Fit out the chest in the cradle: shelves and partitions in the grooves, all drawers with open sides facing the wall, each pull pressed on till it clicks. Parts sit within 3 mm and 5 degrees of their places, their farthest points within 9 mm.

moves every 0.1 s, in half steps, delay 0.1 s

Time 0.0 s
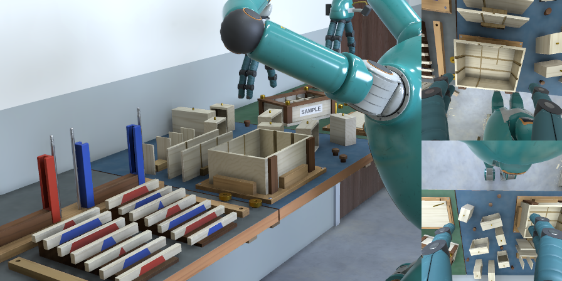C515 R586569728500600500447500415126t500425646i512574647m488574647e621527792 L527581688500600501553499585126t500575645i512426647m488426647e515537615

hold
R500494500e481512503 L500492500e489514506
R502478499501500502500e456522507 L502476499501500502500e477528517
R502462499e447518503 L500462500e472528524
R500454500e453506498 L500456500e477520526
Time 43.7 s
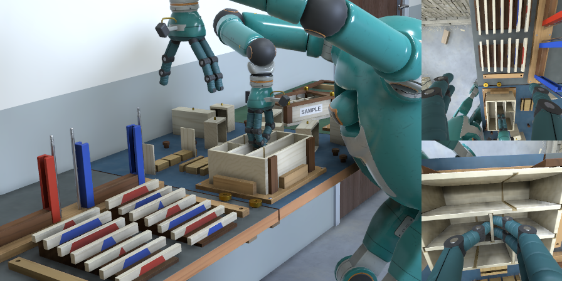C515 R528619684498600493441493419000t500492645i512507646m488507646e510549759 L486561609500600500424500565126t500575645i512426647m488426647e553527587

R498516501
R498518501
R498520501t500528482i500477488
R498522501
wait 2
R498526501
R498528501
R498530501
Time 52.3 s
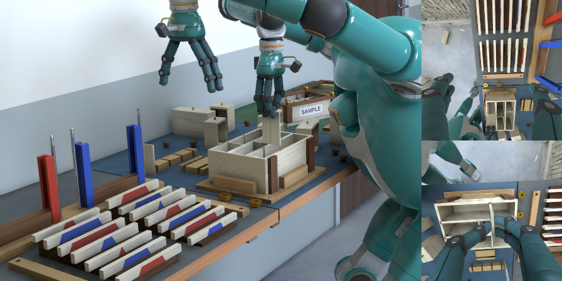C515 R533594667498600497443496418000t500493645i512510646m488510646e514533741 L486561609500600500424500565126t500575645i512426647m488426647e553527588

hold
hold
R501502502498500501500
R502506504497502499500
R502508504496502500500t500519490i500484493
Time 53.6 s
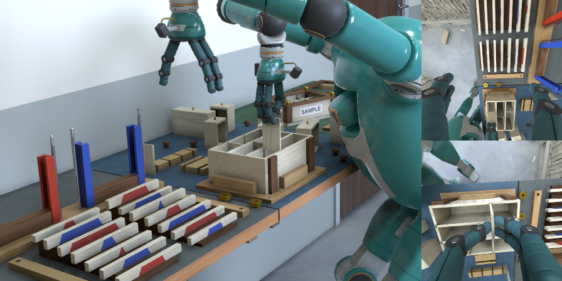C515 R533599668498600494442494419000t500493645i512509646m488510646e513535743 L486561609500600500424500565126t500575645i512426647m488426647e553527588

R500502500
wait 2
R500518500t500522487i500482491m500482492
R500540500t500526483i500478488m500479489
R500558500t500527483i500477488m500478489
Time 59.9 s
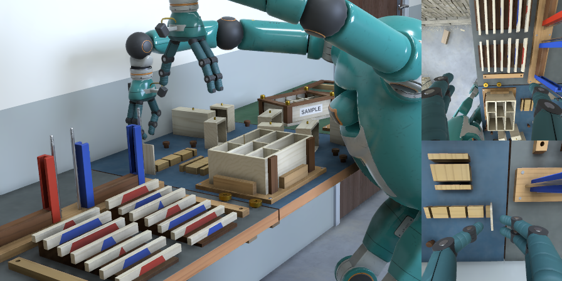C515 R450615708500600500445500416027t500477645i512521646m488521647e509555754 L486561609500600500424500565126t500575645i512426647m488426647e553527587

hold
R498510501t500504500i500495500m500495500
R496520502
R497532499t500504500i500495500m500495500
R497536499t500504500i500495500m500495500
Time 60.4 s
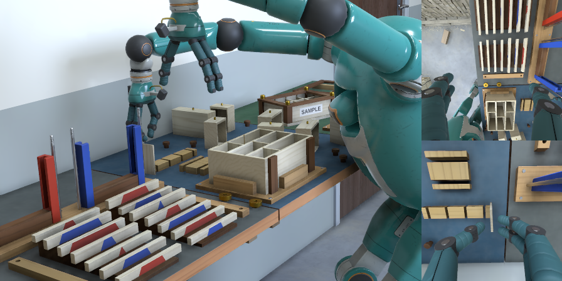C515 R449617708500600500445500416020t500480645i512518646m488518647e508556754 L486561609500600500424500565126t500575645i512426647m488426647e553527587

R500530500t500504500i500495500m500495500
R500520500t500504500i500495500m500495500
Rt500504500i500495500m500495500
R500502500t500504500i500495500m500495500
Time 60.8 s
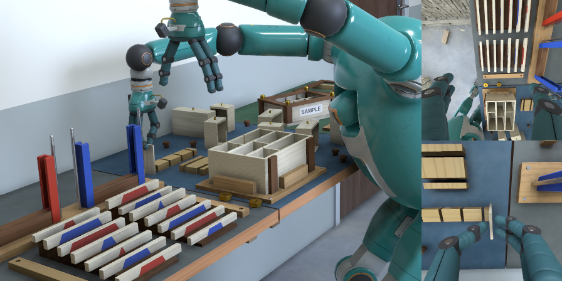C515 R449623708500600500445500416010t500485645i512512647m488512647e508559754 L486561609500600500424500565126t500575645i512426647m488426647e553527587

Rt500504500i500495500m500495500
Rt500504500i500495500m500495500
Rt500500501i500498500m500498500
Rt500507497i500495497m500494497
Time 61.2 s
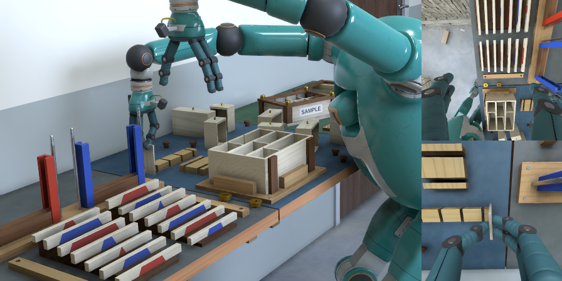C515 R449623708500600500445500416002t500488646i512508647m488508647e508559754 L486561609500600500424500565126t500575645i512426647m488426647e553527587

Rt500515492i500489494m500489494
R500498500t500521488i500485492m500485492
R500486500
R500468500t500519490i500485493m500485493
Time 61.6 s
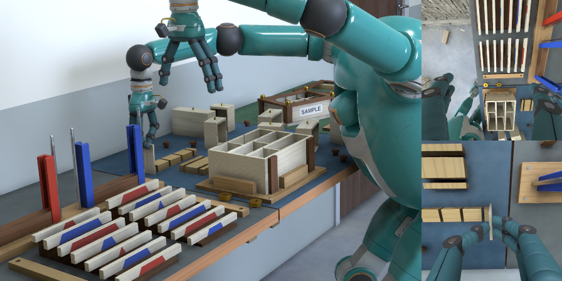C515 R449623708500600500445500416000t500490644i512506646m488506646e508559754 L486561609500600500424500565126t500575645i512426647m488426647e553527587

R503452501
R509444500
R530442497e509458525
R554446494
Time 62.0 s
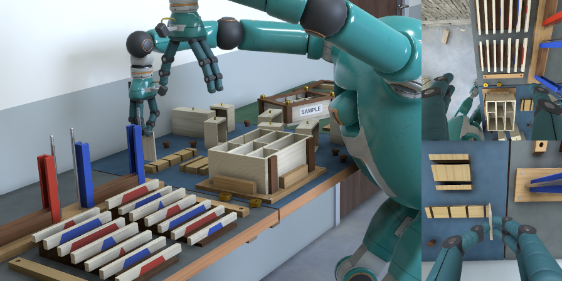C515 R451612707500600499445499416000t500490644i512506646m488506646e509555754 L486561609500600500424500565126t500575645i512426647m488426647e553527587

R578452493500502500500
R592458490
R601464489498502501500
R603468489e520470546 Le500502500
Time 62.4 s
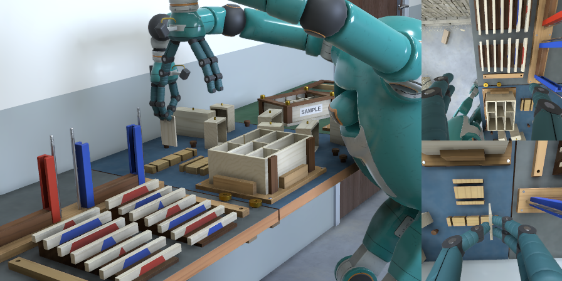C515 R468602706499600499445499417000t500490644i512506646m488506646e511546765 L486561609500600500424500565126t500575645i512426647m488426647e553527587

R604472488e520470537
R606478487499502498500e518474529
R606480487
R604482488500502500500
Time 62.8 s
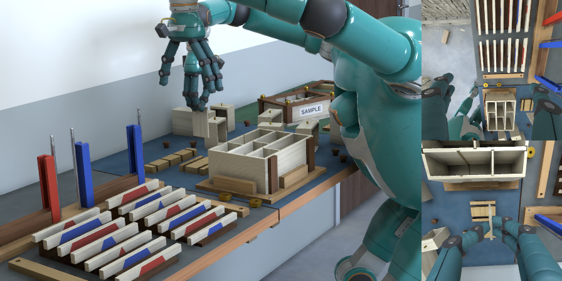C515 R490597703498600498444497417000t500490644i512506646m488506646e516540774 L486561609500600500424500565126t500575645i512426647m488426647e553527588

R604486488
R603488489497500499500
R590494491497500499500e510478502
R572500491
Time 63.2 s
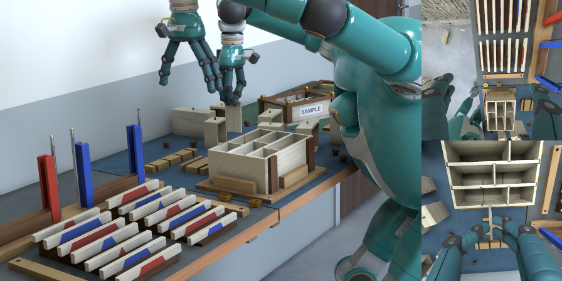C515 R512593700497600497443496418000t500490644i512506646m488506646e518537777 L486561609500600500424500565126t500575645i512426647m488426647e553527588

R549506494500502500500
R528508497
R511504499
R504502498
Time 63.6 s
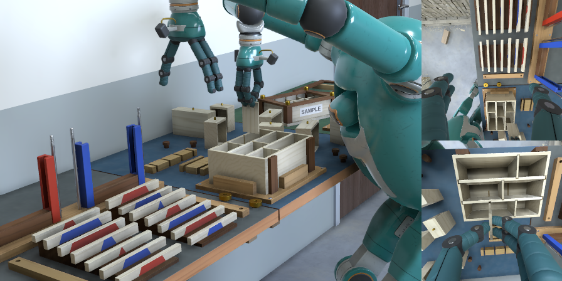C515 R522594699497600497442496418000t500490644i512506646m488506646e519534776 L486561609500600500424500565126t500575645i512426647m488426647e553527588

hold
hold
hold
R498502501499500498500
R497506499498498496500
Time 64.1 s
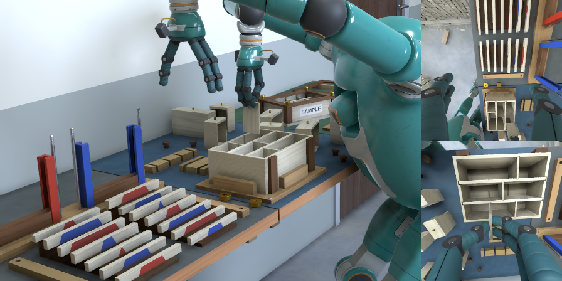C515 R522595699497600497442496418000t500490644i512506646m488506646e519534776 L486561609500600500424500565126t500575645i512426647m488426647e553527588

R498508496
R499510498
R500510500
R500510500
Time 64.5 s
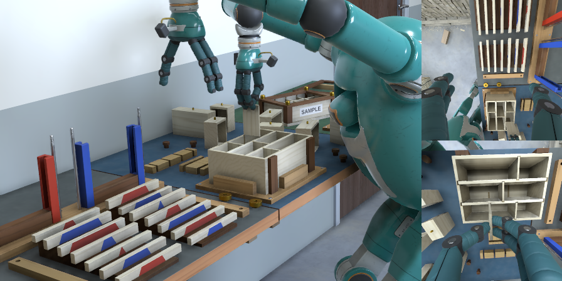C515 R522596699499600496443496418000t500490644i512506646m488506646e518535776 L486561609500600500424500565126t500575645i512426647m488426647e553527588

R500510500
R500510500
hold
hold
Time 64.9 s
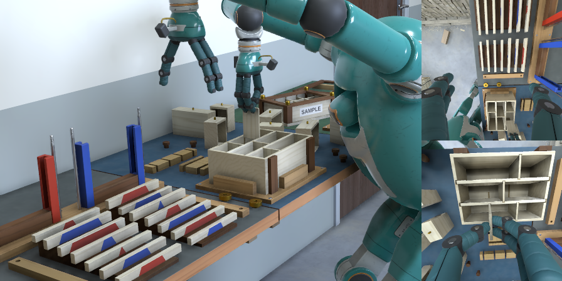C515 R522598699499600496443496418000t500490644i512506646m488506646e518536776 L486561609500600500424500565126t500575645i512426647m488426647e553527588

hold
R500518500t500522488i500483491m500482491
R500540500t500526484i500479489m500479488
R500558500t500527483i500478488m500478488
R500566500
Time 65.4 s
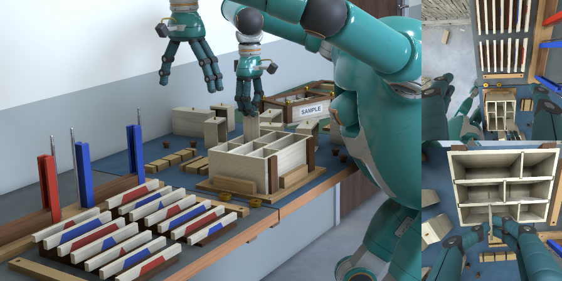C515 R522602699499600496443496418000t500490644i512506646m488506646e517538776 L486561609500600500424500565126t500575645i512426647m488426647e553527588

R500566500
R500558500
R498544501e495516498
R498530501
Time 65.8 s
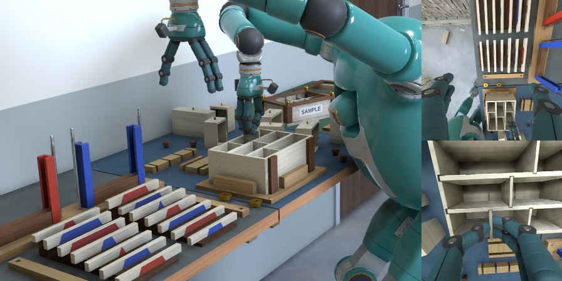C515 R522615699499600496443496418000t500491644i512506646m488506646e515545775 L486561609500600500424500565126t500575645i512426647m488426647e553527588

R499520498
R499514498
hold
hold
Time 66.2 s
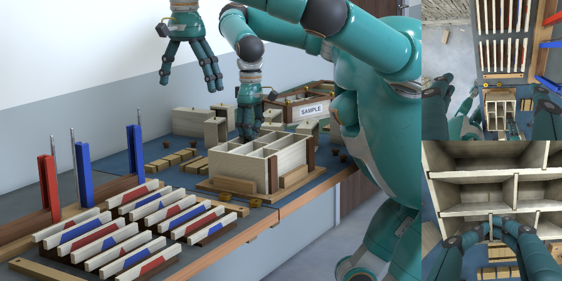C515 R522619699499600496443496418000t500491644i512506646m488506646e514546775 L486561609500600500424500565126t500575645i512426647m488426647e553527587

R500508500t500521489i500483492m500483492
R500504500t500507497i500494498m500494498
R500502500t500499500i500501500m500501500
R500500500t500498500i500502500m500502500
R500500500t500498500i500503500m500503500
R500496500t500497500i500504500m500504500
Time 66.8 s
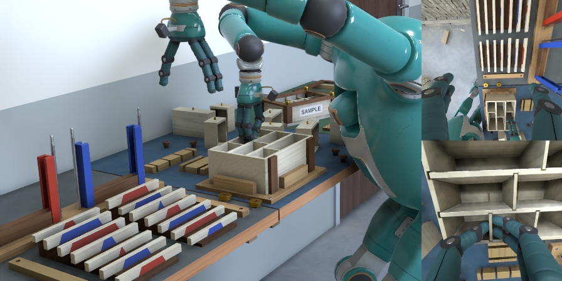C515 R522618699499600496443496418003t500488644i512508646m488508646e514546775 L486561609500600500424500565126t500575645i512426647m488426647e553527587

R500484500t500486500i500514500m500515500
R498470501t500478501i500522501m500522501
R497466504t500474501i500527501m500527501
R494468514502500499500i500521500m500521500
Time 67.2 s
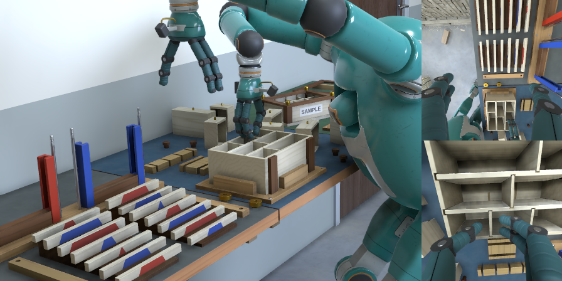C515 R522614699499600496443496418037t500471645i512525647m488524647e515545775 L486561609500600500424500565126t500575645i512426647m488426647e553527587

R483476541506500499500t500491500
R472484567506500499500
R465492589504500498500
R461494598e551498584
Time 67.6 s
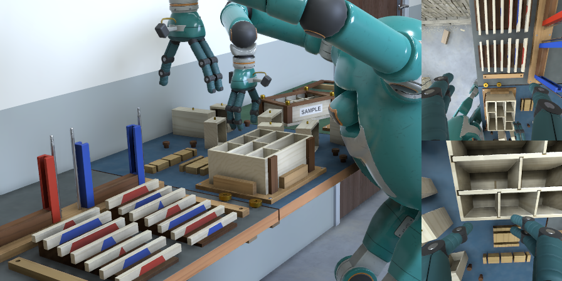C515 R517610710500600499443499418066t500458646i512541647m488541647e518543782 L486561609500600500424500565126t500575645i512426647m488426647e553527587

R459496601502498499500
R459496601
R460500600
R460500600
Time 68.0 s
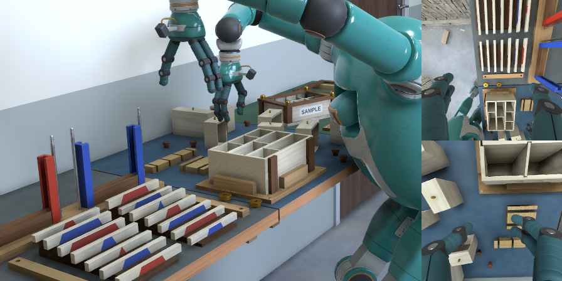C515 R508609731500600499444500417066t500458646i512541646m488541647e530543800 L486561609500600500424500565126t500575645i512426647m488426647e553527587

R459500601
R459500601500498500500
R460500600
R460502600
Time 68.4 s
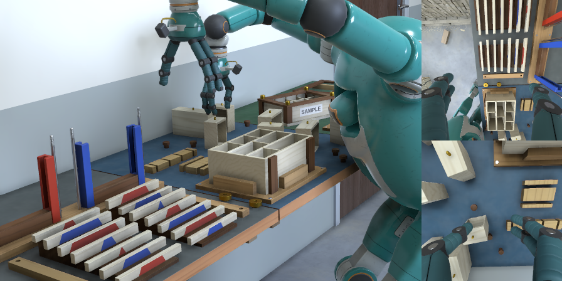C515 R500609753500600499445500417066t500458646i512541646m488541647e543544812 L486561609500600500424500565126t500575645i512426647m488426647e553527587

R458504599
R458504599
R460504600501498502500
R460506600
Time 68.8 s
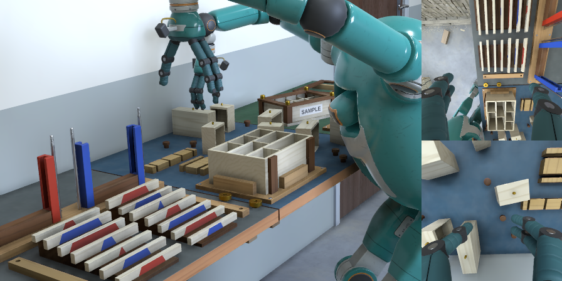C515 R491610775501600499445500417066t500458646i512541646m488541647e551545818 L486561609500600500424500565126t500575645i512426647m488426647e553527587

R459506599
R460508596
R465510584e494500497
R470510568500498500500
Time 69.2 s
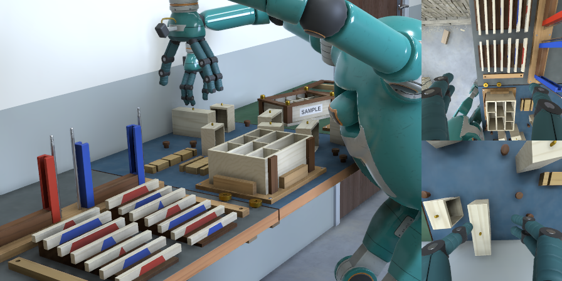C515 R482611796500600499445500416066t500458646i512541646m488541647e553546819 L486561609500600500424500565126t500575645i512426647m488426647e553527587

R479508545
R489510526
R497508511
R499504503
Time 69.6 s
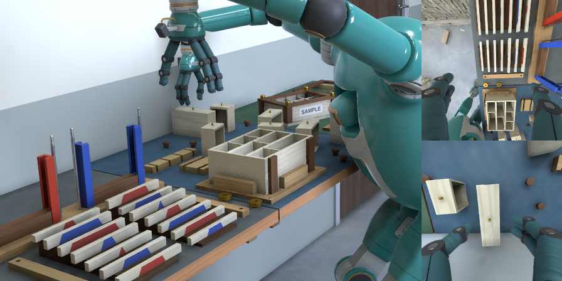C515 R478613805500600499446500416066t500458646i512541646m488541647e551546818 L486561609500600500424500565126t500575645i512426647m488426647e553527587

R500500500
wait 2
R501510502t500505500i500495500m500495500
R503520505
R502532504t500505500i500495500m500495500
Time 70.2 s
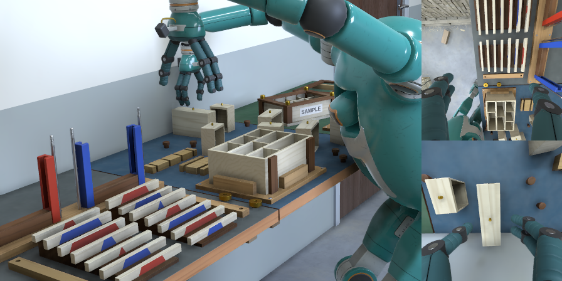C515 R478614805500600500446500416064t500459646i512541646m488540647e551547818 L486561609500600500424500565126t500575645i512426647m488426647e553527588

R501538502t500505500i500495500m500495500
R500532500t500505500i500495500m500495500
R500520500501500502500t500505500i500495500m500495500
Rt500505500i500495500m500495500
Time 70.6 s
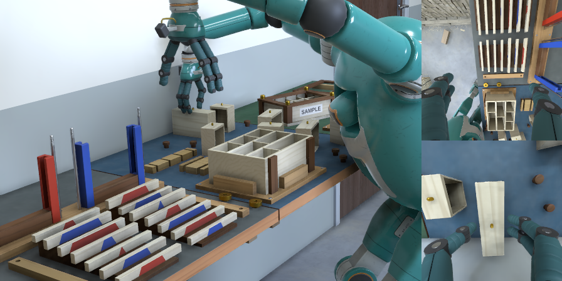C515 R479621805500600500446500416052t500465646i512534647m488534647e551548818 L486561609500600500424500565126t500575645i512426647m488426647e553527588

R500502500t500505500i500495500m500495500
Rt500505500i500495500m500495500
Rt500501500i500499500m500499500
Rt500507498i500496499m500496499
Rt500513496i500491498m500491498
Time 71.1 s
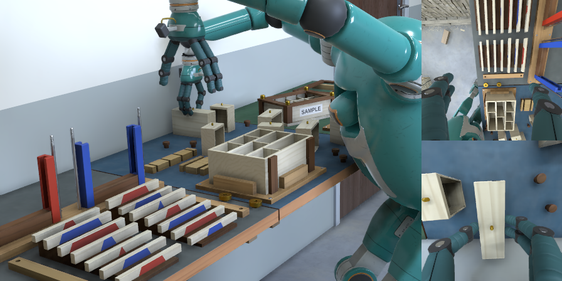C515 R479622805500600500446500416043t500470646i512530647m488529647e551548819 L486561609500600500424500565126t500575645i512426647m488426647e553527588

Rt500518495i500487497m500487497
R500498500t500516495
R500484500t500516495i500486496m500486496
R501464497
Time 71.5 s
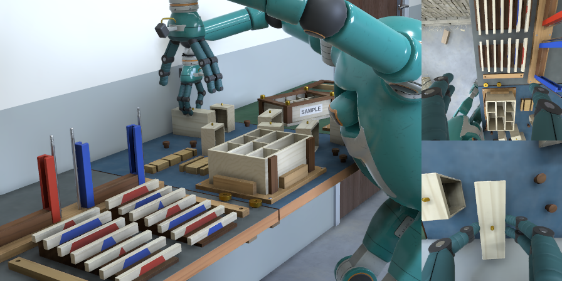C515 R479622805500600500446500416040t500472645i512529647m488529647e551548819 L486561609500600500424500565126t500575645i512426647m488426647e553527588

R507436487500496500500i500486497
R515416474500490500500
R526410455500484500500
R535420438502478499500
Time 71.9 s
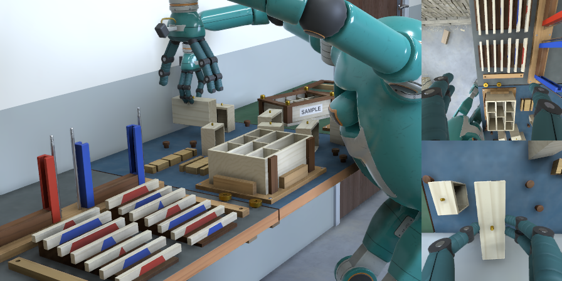C515 R480610803499600500449500414040t500472645i512529646m488529646e553546819 L486561609500600500424500565126t500575645i512426647m488426647e553527588

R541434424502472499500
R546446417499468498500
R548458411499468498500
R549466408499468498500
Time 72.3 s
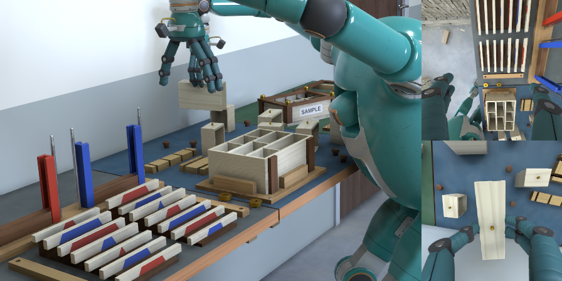C515 R489595787499600500467500406040t500472645i512529647m488529646e556543820 L486561609500600500424500565126t500575645i512426647m488426647e553527588

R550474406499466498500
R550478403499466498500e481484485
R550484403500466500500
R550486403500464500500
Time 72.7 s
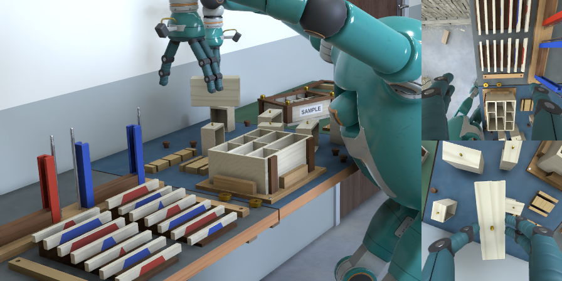C515 R499589767500600500491500400040t500472645i512529647m488529646e553541818 L486561609500600500424500565126t500575645i512426647m488426647e553527588

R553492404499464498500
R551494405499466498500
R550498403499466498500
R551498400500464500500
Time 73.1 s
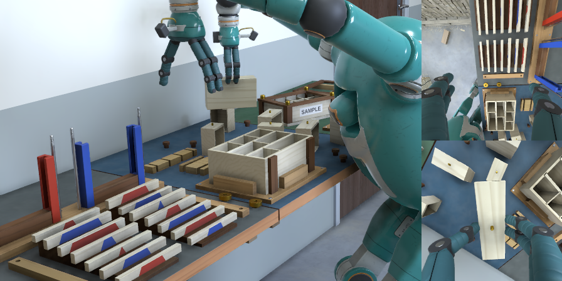C515 R511586746500600500517501401040t500472645i512529647m488529646e545538812 L486561609500600500424500565126t500575645i512426647m488426647e553527588

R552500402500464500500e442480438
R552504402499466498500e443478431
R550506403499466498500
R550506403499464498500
